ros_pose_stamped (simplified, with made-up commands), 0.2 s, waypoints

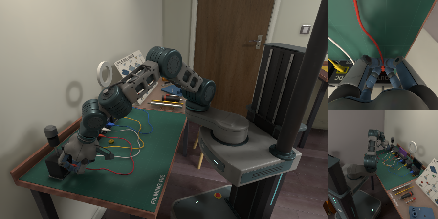R 678 -40 842, 37 -25 -89, 92 25 32, 3, tips 0 -7 155, 6 0 156, 0 15 155, -16 0 156. Base. Camera 552 588 1361, -29 -84 -46, -95 32 0
pose: {position: {x: 0.6784, y: -0.0402, z: 0.8423}, orientation: {x: 0.613, y: 0.756, z: 0.023, w: 0.230}}
gripper: {position: 0.0031}
thumb: {thumb_x: 0.0000, thumb_y: -0.0071, thumb_z: 0.1545}
index: {index_x: 0.0057, index_y: 0.0000, index_z: 0.1556}
middle: {middle_x: 0.0000, middle_y: 0.0150, middle_z: 0.1548}
ring: {ring_x: -0.0163, ring_y: 0.0000, ring_z: 0.1557}
base: {forward: 0.0000, left: 0.0000, turn_left: 0.000}

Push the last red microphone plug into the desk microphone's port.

pose: {position: {x: 0.6867, y: -0.0464, z: 0.8403}, orientation: {x: 0.614, y: 0.755, z: 0.023, w: 0.228}}
gripper: {position: 0.0000}
thumb: {thumb_x: 0.0000, thumb_y: 0.0179, thumb_z: 0.1355}
index: {index_x: -0.0328, index_y: 0.0000, index_z: 0.1195}
middle: {middle_x: 0.0000, middle_y: -0.0236, middle_z: 0.1242}
ring: {ring_x: 0.0252, ring_y: 0.0000, ring_z: 0.1232}
